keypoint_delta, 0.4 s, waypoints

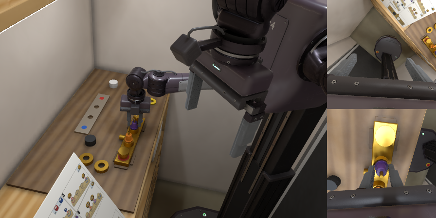R -35 729 841, 0 100 0, 100 0 2, 31. L 110 277 334, 0 100 0, -49 0 87, 110. Base. Camera 809, 7 61 79, 99 -11 0

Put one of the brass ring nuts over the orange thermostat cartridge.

R498471496500500499500500503 L500500500 B500500500
